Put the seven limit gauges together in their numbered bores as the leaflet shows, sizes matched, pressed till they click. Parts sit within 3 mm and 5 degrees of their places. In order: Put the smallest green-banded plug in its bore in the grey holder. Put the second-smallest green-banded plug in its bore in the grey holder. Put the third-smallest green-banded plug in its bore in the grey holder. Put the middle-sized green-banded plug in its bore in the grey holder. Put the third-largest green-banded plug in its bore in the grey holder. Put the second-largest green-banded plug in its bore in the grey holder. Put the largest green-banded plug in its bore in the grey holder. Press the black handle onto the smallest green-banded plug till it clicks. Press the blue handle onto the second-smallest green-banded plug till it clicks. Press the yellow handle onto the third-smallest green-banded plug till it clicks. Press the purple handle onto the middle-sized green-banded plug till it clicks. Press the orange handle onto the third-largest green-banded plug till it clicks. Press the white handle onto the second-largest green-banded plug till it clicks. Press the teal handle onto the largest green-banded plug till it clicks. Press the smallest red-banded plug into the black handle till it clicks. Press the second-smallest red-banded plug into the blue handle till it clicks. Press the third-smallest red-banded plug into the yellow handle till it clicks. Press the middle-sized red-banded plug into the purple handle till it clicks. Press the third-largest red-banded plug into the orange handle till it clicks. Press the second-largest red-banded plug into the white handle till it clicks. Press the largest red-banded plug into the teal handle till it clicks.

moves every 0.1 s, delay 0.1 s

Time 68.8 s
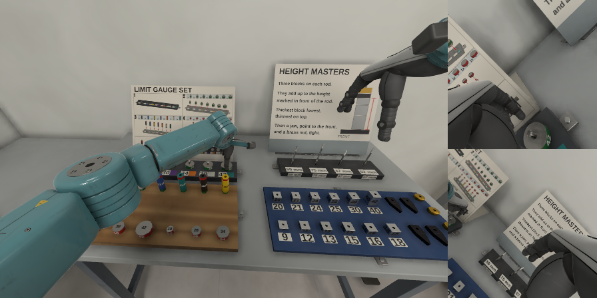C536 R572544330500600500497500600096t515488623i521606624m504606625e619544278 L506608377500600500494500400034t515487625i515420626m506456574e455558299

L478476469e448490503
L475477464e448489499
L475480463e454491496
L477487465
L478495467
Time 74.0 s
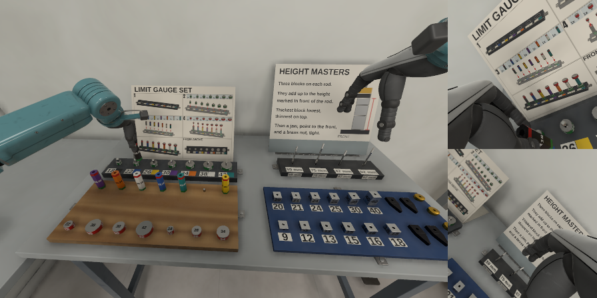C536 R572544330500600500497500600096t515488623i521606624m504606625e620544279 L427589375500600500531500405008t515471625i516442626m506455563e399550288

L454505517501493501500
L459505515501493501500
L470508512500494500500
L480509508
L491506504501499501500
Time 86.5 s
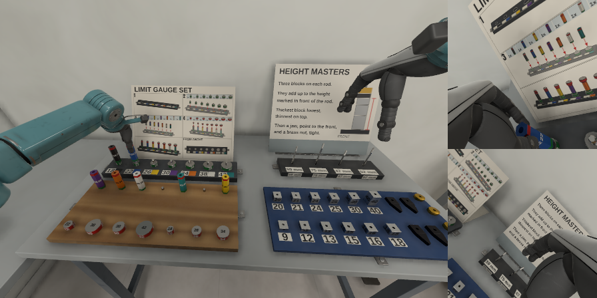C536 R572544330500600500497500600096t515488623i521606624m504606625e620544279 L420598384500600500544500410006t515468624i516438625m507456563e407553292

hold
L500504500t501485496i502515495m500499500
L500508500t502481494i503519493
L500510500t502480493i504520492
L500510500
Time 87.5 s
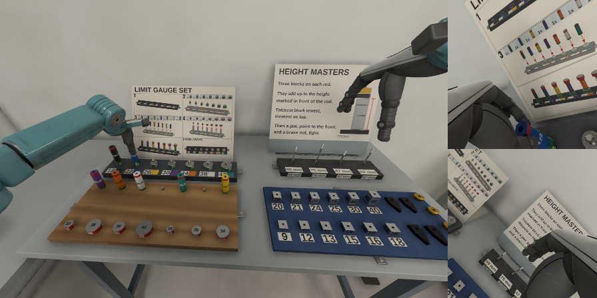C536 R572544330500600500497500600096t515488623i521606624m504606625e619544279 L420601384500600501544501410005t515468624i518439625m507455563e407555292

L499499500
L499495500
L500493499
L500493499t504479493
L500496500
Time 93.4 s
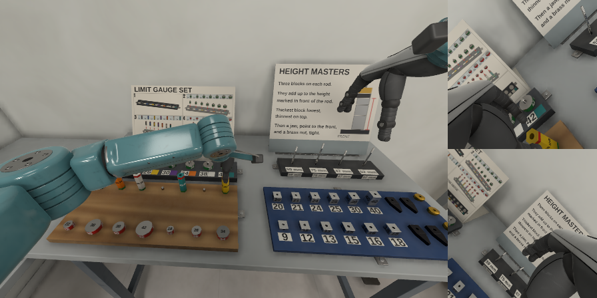C536 R572544330500600500497500600096t515488623i521606624m504606625e620544279 L505599349500600500494500400020t516477625i515428626m507456574e434556300

L500510500t500495500i500506500
L500506500i500506500
L500503500t499495500i500506500
Lt499495500i500506500
Lt499500500i501506500
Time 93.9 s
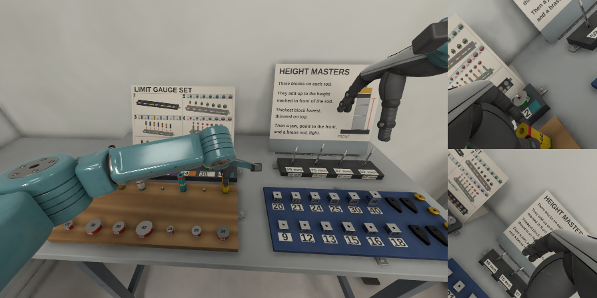C536 R572544330500600500497500600096t515488623i521606624m504606625e620544279 L505604349500600500494500400009t516471625i515437626m507456574e434559300

Lt501496498i501506498
Lt501490497i502509497m500500497
Lt502484495i502512495
Lm500500497
L500499500m500500497
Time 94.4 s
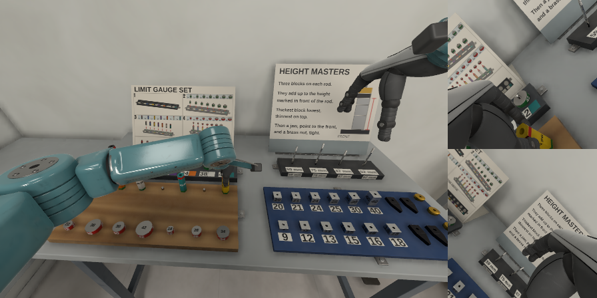C536 R572544330500600500497500600096t515488623i521606624m504606625e619544278 L505604349500600500494500400007t515470624i516440626m507456572e434559300

L500493500i502513495m500500497
L498486501i502513496m500500497e499489502
L490482505500496500500
L478483510500492500500m500500497
L465488516499490500500
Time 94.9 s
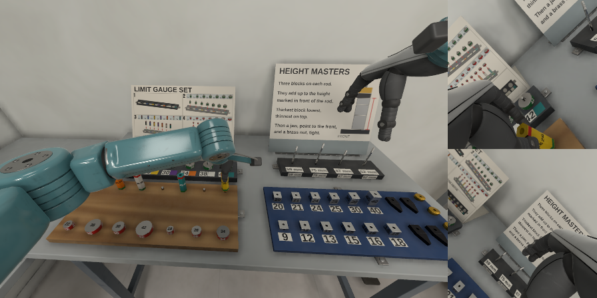C536 R572544330500600500497500600096t515488623i521606624m504606625e619544279 L504599350500600501496501400006t516469624i516439626m507456568e433555300

L456493521500490500500
L451496523500490501500m500500497
L451496523500490500500e477495494
L451496523500491500500e478494494
L451496523500491500500
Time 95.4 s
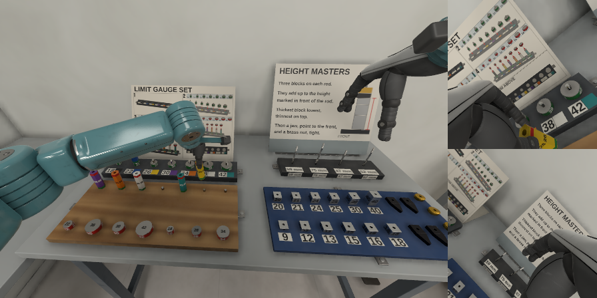C536 R572544330500600500497500600096t515488623i521606624m504606625e620544278 L482596361500600500514500401006t516469624i516439626m507456564e422554298

L451497523500490501500
L451496523501490501500
L451496523501490500500
L452496523500490500500
L456496521500490500500e496494498
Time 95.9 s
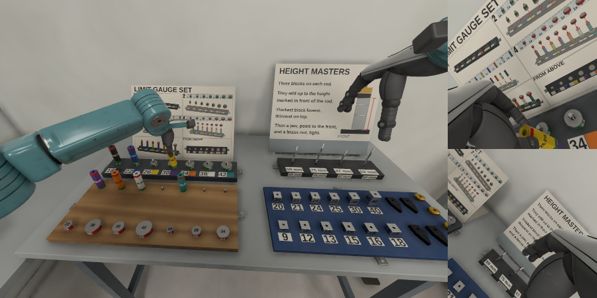C536 R572544330500600500497500600096t515488623i521606624m504606625e619544279 L456593373500600500531500405006t516469624i516439626m507456563e414552295

L461497518500491500500e499493500
L470501513501493501500
L480505509501496501500
L490505505500498500500
L497501502500499500500
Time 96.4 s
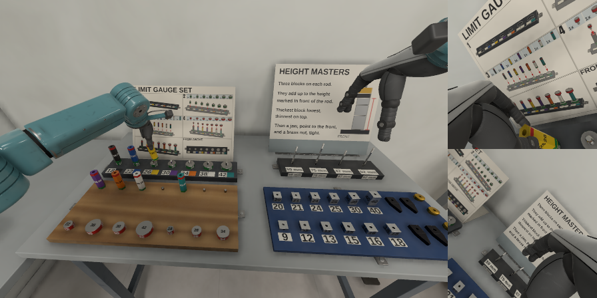C536 R572544330500600500497500600096t515488623i521606624m504606625e620544279 L438594382500600500544500410006t516469624i516439626m507456563e413551295

L500500500
hold
L500500500
L501500500500500502500
L501500501500500507500
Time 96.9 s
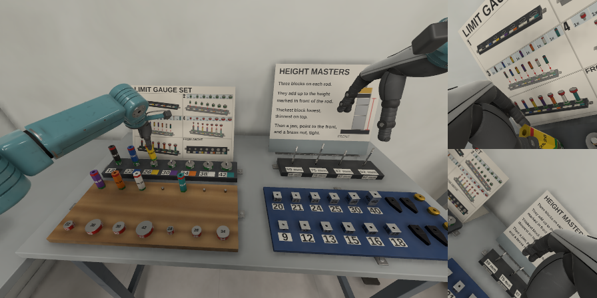C536 R572544330500600500497500600096t515488623i521606624m504606625e620544278 L437594382500600500544500410006t516469624i516439626m507456563e413551295

L501502501500500508500
L500504501500500505500
L499506500
L500506500t503487497i502514495m500499500
L501504500
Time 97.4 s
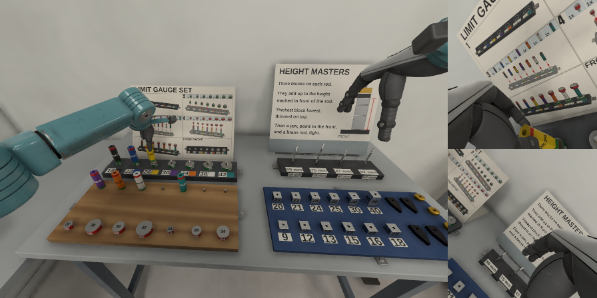C536 R572544330500600500497500600096t515488623i521606624m504606625e620544279 L437596383491600500544504410006t516469624i516439626m507456563e416551296

hold
L500500500
hold
hold
L500504500t501481494i503519493
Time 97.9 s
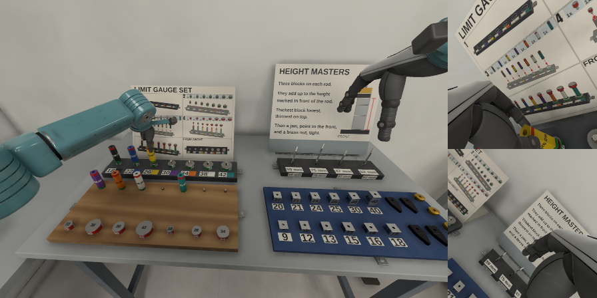C536 R572544330500600500497500600096t515488623i521606624m504606625e620544279 L437597383491600500544504410007t517469624i516440625m507455563e416552296

L500508500t501479493i503520492
L500510500i503521492
L500512500
L499513500
L499514500
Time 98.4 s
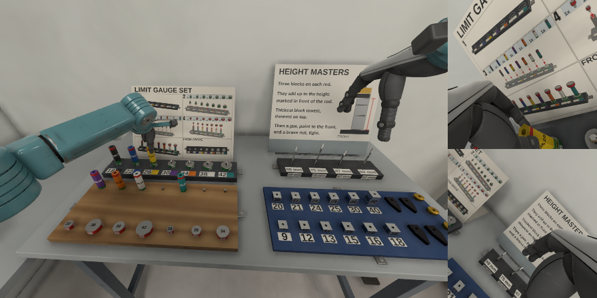C536 R571544330500600500497500600096t515488623i521606624m504606625e619544279 L437599383491600501544505410006t516468624i515440625m507455563e416553297

L498514500
L498512500
L498506500
L498500500
L499497500
L499495500
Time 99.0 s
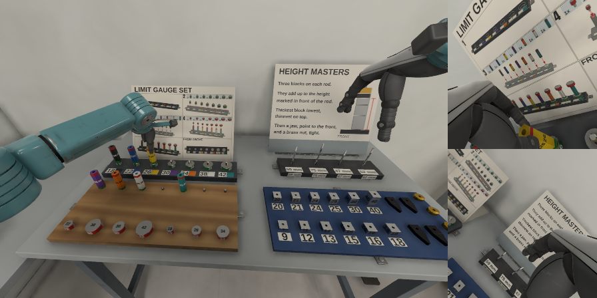C536 R572544330500600500497500600096t515488623i521606624m504606625e619544279 L437598383491600500544504410006t516469624i515440625m507455563e416553296

L500495500
hold
hold
L500499500
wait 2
Lt501479493
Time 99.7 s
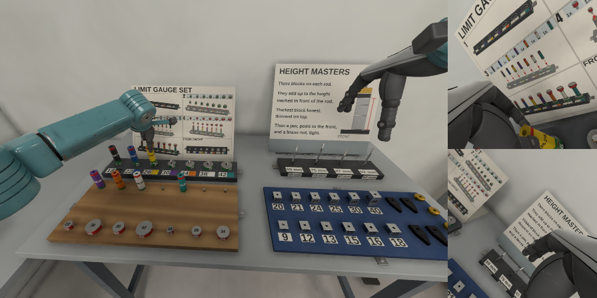C536 R572544330500600500497500600096t515488623i521606624m504606625e620544279 L437597383491600500544504410006t516469624i515440626m507455563e416552296

L500499499
hold
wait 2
L500503500t501481494i504519493
L500505500t501483494i503518493
L500505500t501484495i503517494
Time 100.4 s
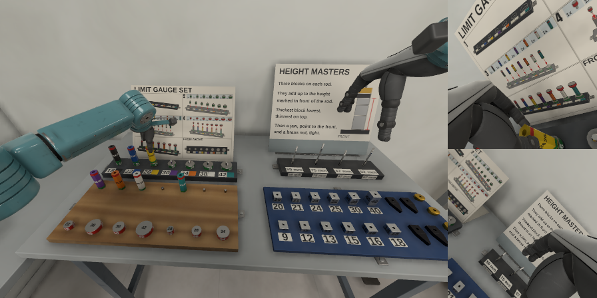C536 R572544330500600500497500600096t515488623i521606624m504606625e620544279 L437598382491600500544504410006t516469624i517440626m507455563e416553296

Li502516494
Lt501485496i502515495
hold
hold
Li502514495
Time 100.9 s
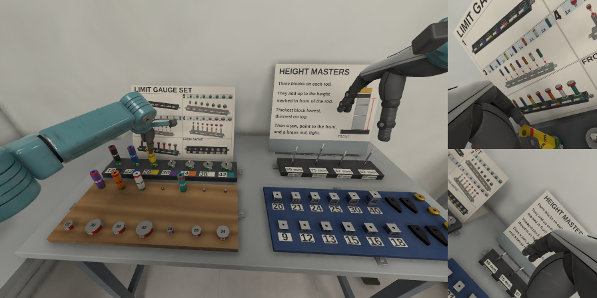C536 R572544330500600500497500600096t515488623i521606624m504606625e619544279 L437598382491600500544504410007t516469625i515440626m507455563e416553296

Lt500493498i501507498
Lt500501500i500501500
Li500499500
Lt500501500i500498500
Lt500502500i500498500
Lt500503500i500497500
Lt500508500i500492500m500502503
Lt500509500i500489500m500501504
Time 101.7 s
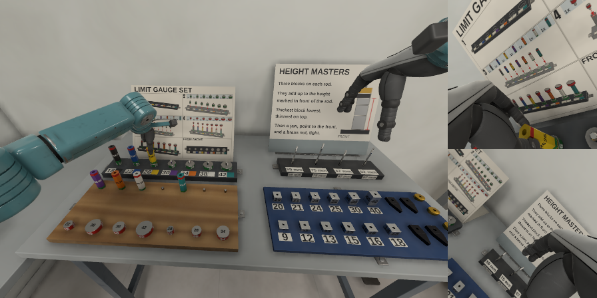C536 R572544330500600500497500600096t515488623i521606624m504606625e620544279 L437598382491600500544504410012t515472625i515437626m507455563e416553296

Lt500506500i500492500m499501508
Lm499501507
Lm500500506
hold
hold
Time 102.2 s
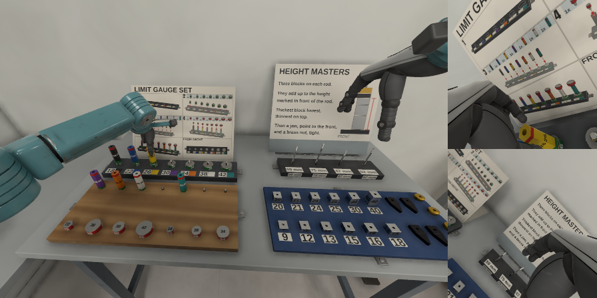C536 R572544330500600500497500600096t515488623i521606624m504606625e620544279 L437598382491600500544504410023t515480625i515427626m506457572e416553296

Lm500500501
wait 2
L500496500
L500490500
L496485498500503499500
L490482493499508499500e480490492
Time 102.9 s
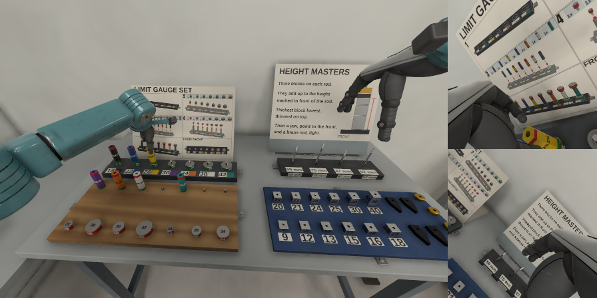C536 R572544330500600500497500600096t515488623i521606624m504606625e619544279 L437596382491600500544504410024t515480625i515427626m507457574e416552296

L480484486499512498500e466492484
L470492478499514498500e455498475
L464500473499514497500e452503468
L462503471499514497500
L462504471499513497500
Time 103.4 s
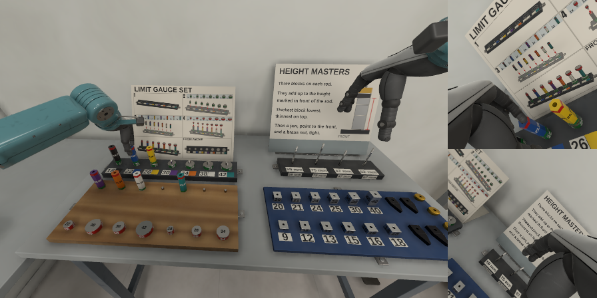C536 R572544330500600500497500600096t515488623i521606624m504606625e620544279 L424591373495600501523502403024t515480625i515427626m507457574e398550287

L462507472499513498500
L464508474499513498500
L467508476499514497500
L473507480500512497500
L480507485500508498500
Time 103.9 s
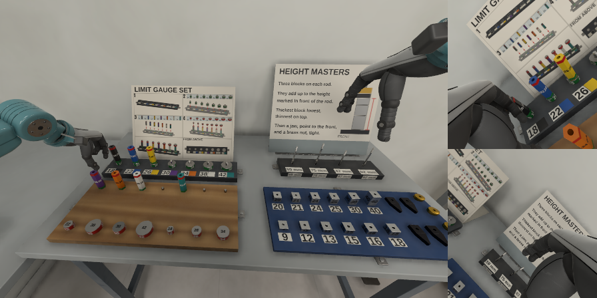C536 R572544330500600500497500600096t515488623i521606624m504606625e620544279 L405595359499600500499500400024t515480625i515427626m507457574e380553268

L488504491
L494502496499501500500
hold
hold
hold
L501508500t500494500i500507500
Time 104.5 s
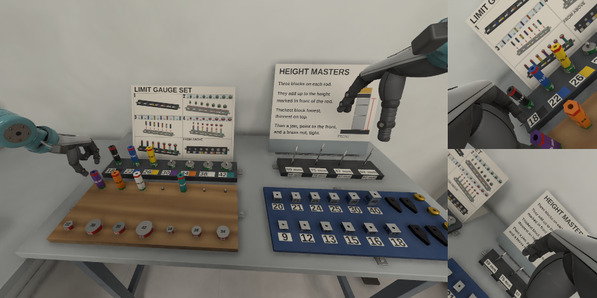C536 R572544330500600500497500600096t515488623i521606624m504606625e620544278 L400596356500600500493500400024t515480625i515427626m507457574e376553263

L501516499
L500519499t500494500i500507500
L499516500t500494500i500507500
L500510500t500495500i500507500
L501506500t499495500i500507500
